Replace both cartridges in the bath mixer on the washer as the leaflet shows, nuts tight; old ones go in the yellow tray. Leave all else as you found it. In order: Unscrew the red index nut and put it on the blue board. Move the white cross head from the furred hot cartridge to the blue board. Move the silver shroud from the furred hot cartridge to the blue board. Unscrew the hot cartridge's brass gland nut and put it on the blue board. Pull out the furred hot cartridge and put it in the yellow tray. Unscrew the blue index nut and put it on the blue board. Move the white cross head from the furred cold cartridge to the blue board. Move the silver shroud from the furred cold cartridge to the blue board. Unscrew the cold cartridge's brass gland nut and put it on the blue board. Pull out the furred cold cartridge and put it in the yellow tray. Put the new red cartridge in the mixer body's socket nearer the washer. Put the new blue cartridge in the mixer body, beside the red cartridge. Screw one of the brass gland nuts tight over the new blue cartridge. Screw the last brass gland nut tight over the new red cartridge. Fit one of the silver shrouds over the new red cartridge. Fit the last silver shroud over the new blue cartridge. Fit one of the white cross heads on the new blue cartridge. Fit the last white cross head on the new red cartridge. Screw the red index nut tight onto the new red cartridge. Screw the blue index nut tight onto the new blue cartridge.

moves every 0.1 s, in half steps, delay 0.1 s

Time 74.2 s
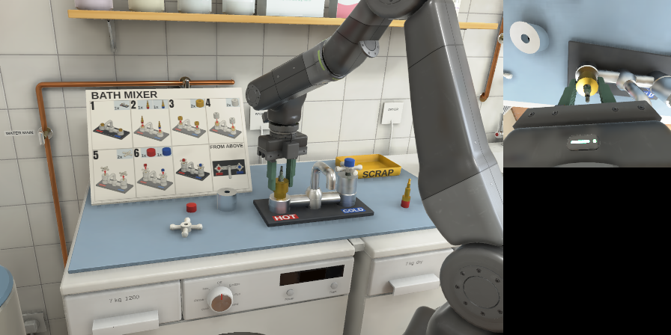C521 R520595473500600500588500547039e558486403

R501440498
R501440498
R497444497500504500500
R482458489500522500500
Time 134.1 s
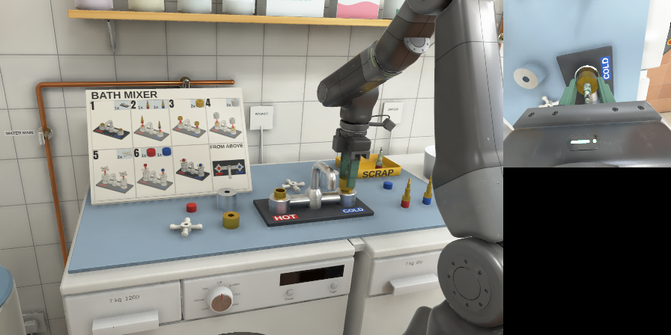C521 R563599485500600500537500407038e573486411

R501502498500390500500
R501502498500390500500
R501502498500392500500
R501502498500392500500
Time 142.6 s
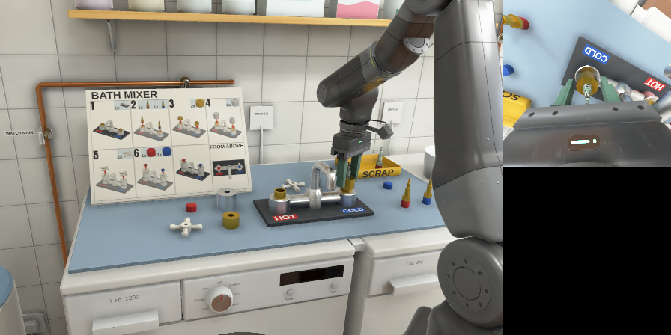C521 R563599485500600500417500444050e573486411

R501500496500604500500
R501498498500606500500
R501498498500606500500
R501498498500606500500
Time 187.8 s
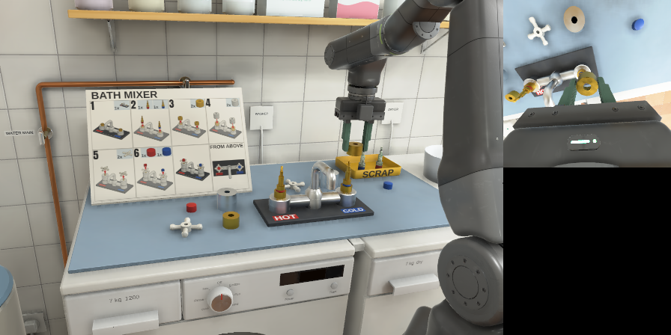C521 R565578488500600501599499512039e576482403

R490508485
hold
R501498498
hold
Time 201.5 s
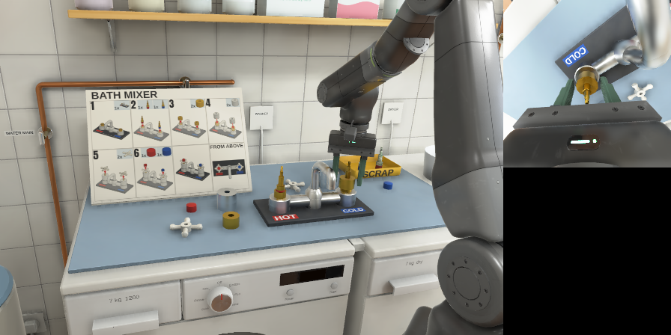C521 R563599485500600500400500504050e573486411

R501500498500390500500
R501500498500392500500
R501498498502392501500
R501498498502392501500
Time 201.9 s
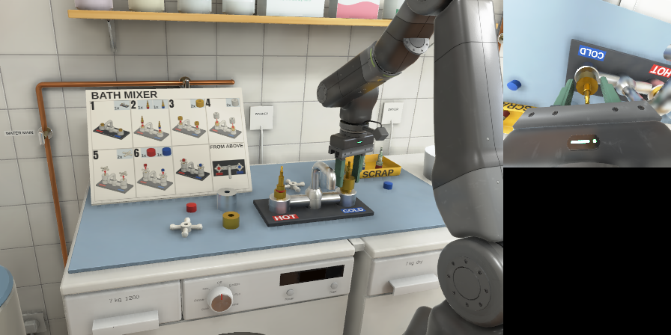C521 R563600485500600500431500428050e573486411

R501498498501392498500
R499498498501390498500
R499498498500390500500
R501498498500392500500
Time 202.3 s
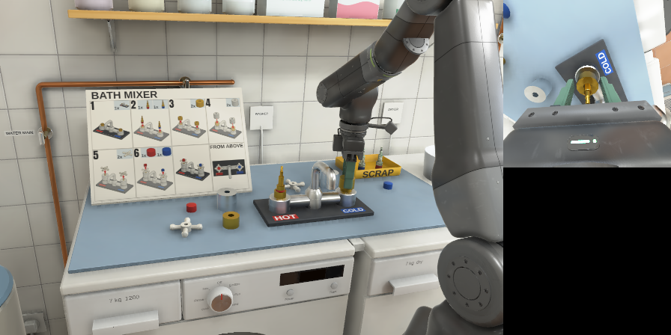C521 R563599485500600500507500400050e573486411

R501498498500392500500
R501500496500400500500
R501500496500438500500
R501498498500478500500
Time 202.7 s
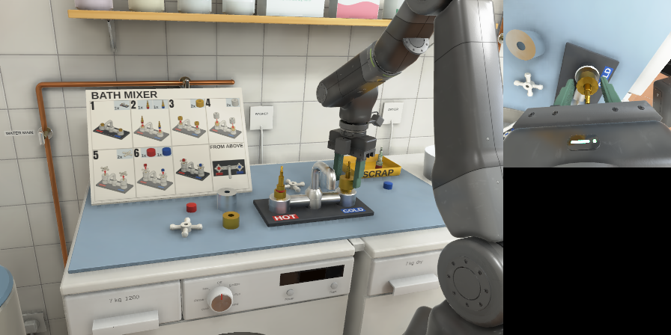C521 R563600485500600500574500433050e573486411

hold
R499498498502500501460
R499498498502502501460
R501498498500502500460
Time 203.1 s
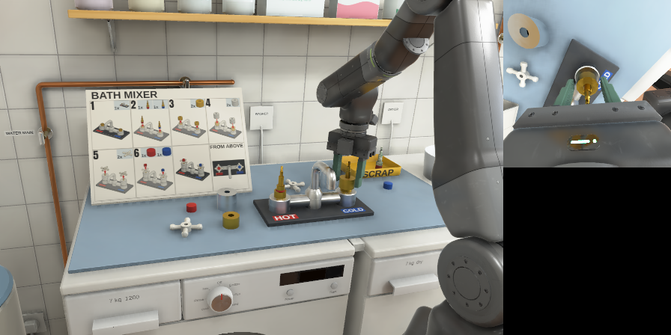C521 R563600485500600500577500436050e573486411

hold
R501500498500500500460
R499498498500500500490
R499498498500500500490
R499498498500500500490
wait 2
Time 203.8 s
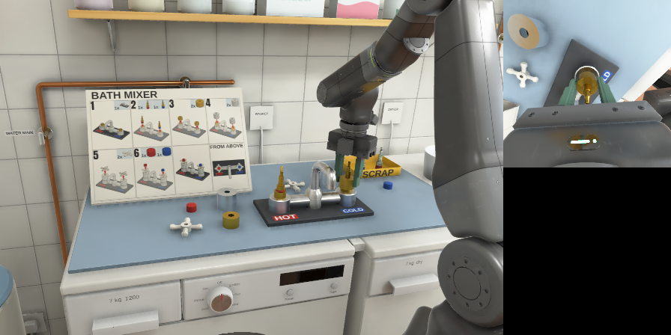C521 R563599485500600500576500436039e573486411

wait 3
R501498498500546500500
R501498498500592500500
R499498498500608500500
R499498498500608500500
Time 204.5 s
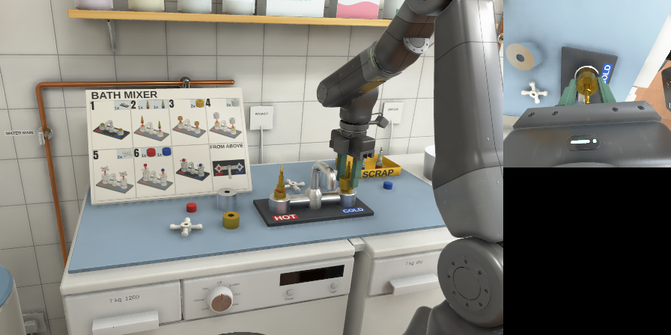C521 R563600485500600500531500405039e573486411

R499498498500608500500
R499498498500610500500
R499498498500610500500
R499498498500608500500
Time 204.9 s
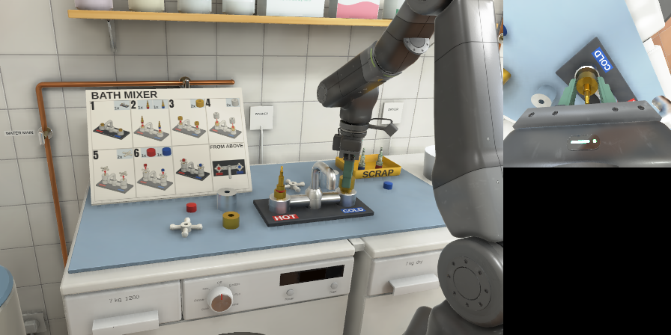C521 R563600485500600500450500413039e573486411

R501498498500608500500
R501498498500610500500
R501498498500610500500
R501498498500608500500
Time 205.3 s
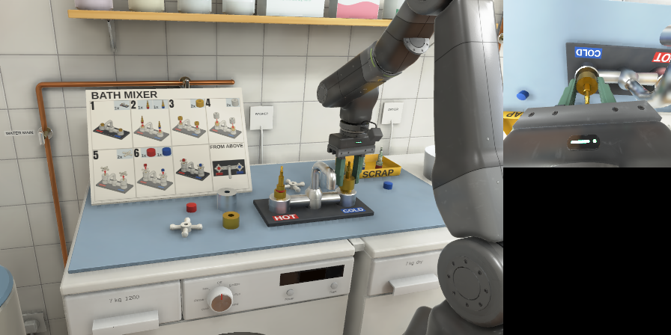C521 R563600485500600500402500479039e573486411

R501498498500608500500
R501498498500608500500
R501498498500608500500
R501498498500610500500
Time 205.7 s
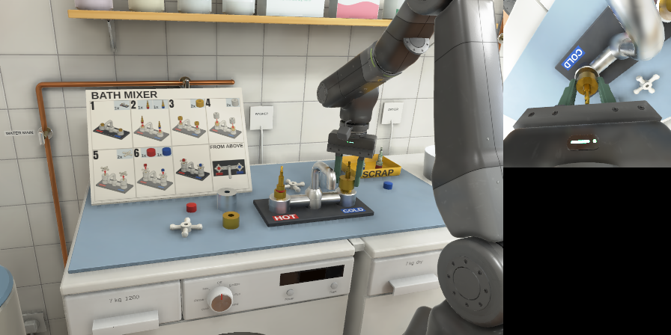C521 R563600485500600500419500558039e573486411

R501498498500610500500
R501498498500608500500
R501498498500608500500
R501498498500610500500
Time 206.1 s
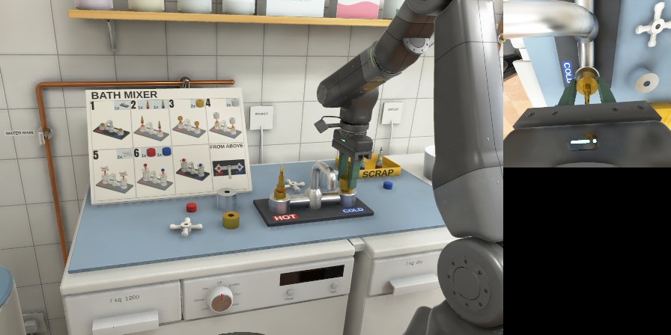C521 R563600485500600500489500599039e573486411

R501498498500610500500
R501496498500608500500
R501496498500608500500
R501496498500602500511
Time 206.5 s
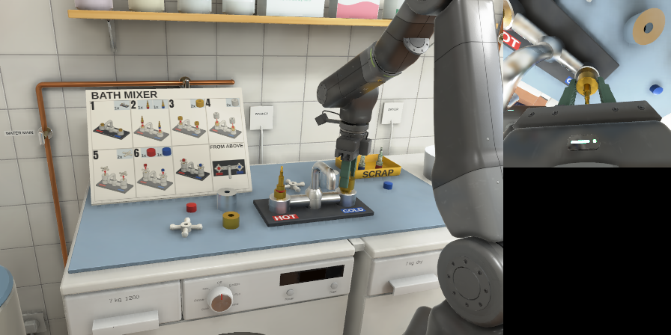C521 R563600485500600500567500575039e573486411

R501496498500564500500
hold
hold
R501498496500492500500
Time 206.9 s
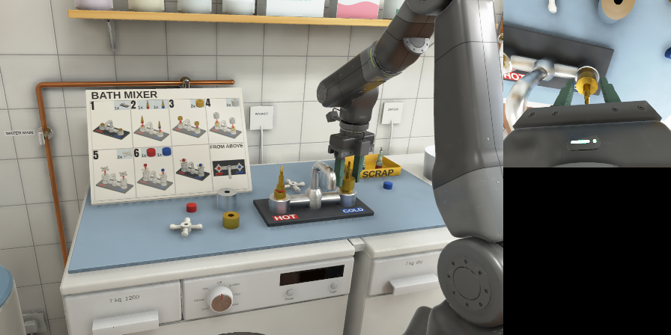C521 R563599485500600500585500553050e573486411

R499500496500454500500
R499500498500412500500
R501500498500394500500
R501498498500392500500
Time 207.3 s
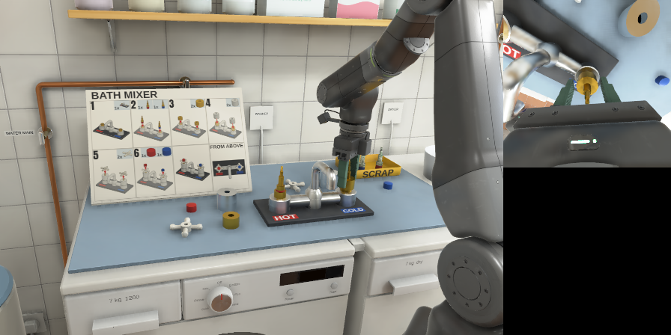C521 R563600485500600500544500590050e573486411

R501498498500392500500
R499498498500390500500
R501498498500390500500
R501498498500392500500
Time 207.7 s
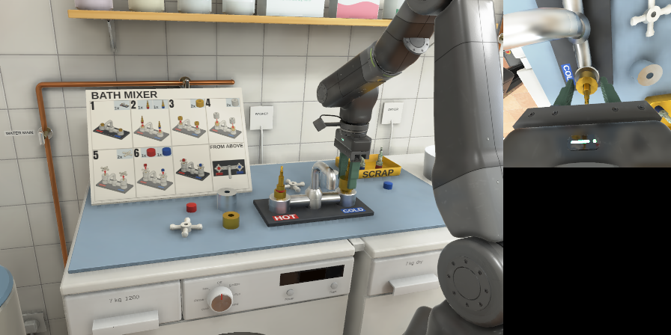C521 R563599485500600500462500593050e573486411

R501498496500392500500
R499500496500392500500
R499500498500392500500
R501498498500390500500
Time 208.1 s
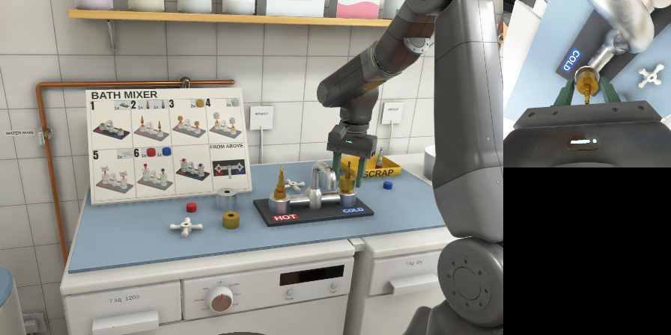C521 R563600485500600500406500534050e573486411

R501498498500390500500
R501498498500392500500
R501498498500392500500
R501498498500392500500
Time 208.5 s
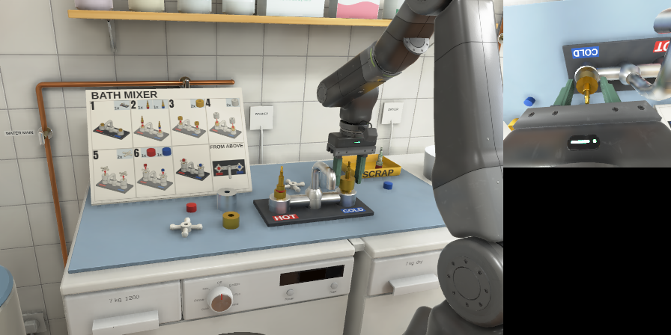C521 R563599485500600500412500453050e573486411

R499498498502392501500
R499500498502392501500
R501498496501390498500
R501498498501390498500
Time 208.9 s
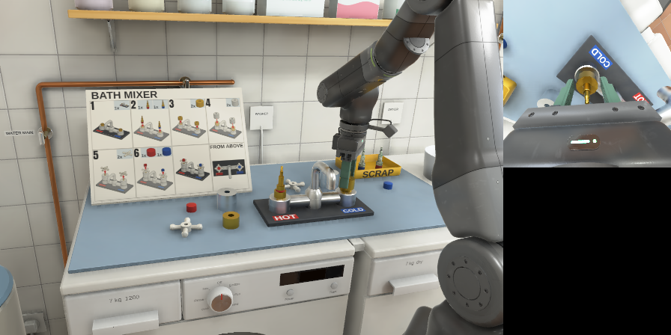C521 R563600485500600500476500403050e573486411

R501498498500392500500
R501500498500392500500
R501498498500392500500
R499498498500400500500
